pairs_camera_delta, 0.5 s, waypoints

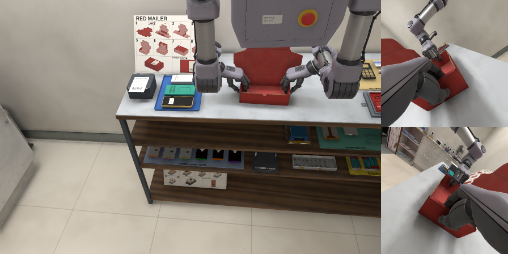R 453 -166 1435, -11 67 74, -98 -19 3, 3, tips 14 37 124, 21 55 125, 5 55 124, -12 43 55, -28 40 51. L 239 -174 1476, 40 68 62, -90 17 40, 13, tips 15 -39 122, 22 -66 126, 5 -67 126, -12 -43 56, -28 -40 51. Base. Camera 987, -9 -70 -71

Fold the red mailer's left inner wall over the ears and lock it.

R: position x=+2 y=+3 z=+1 rotation rx=-0.3 ry=-0.1 rz=-0.1 grip=-3 thumb thumb_x=+7 thumb_y=+37 thumb_z=-19 index index_x=-2 index_y=-26 index_z=-14 middle middle_x=+0 middle_y=-18 middle_z=-12 ring ring_x=+0 ring_y=-1 ring_z=+1 little little_x=+0 little_y=+0 little_z=+0 | L: position x=+17 y=-1 z=-6 rotation rx=+1.2 ry=-4.8 rz=+4.5 grip=+4 thumb thumb_x=+0 thumb_y=+1 thumb_z=-1 index index_x=+0 index_y=-3 index_z=+0 middle middle_x=+0 middle_y=-3 middle_z=+0 ring ring_x=+0 ring_y=+0 ring_z=+0 little little_x=+0 little_y=+0 little_z=+0 | base forward=+0 left=+1 turn_left=+0.0
